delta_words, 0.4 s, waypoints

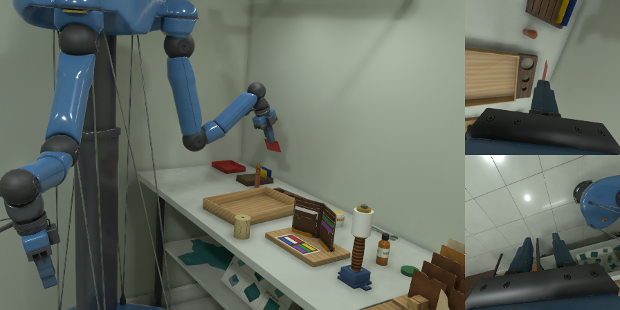R -376 557 1017, 20 97 14, -41 -4 91, 38. L 191 435 2060, 35 92 19, 70 -39 59, 0. Base. Camera 1464, 2 24 97, 100 -6 0

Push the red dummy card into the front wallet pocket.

L right 20 near 148 tipnear 3 ccw 4 tipright 6 B500500500
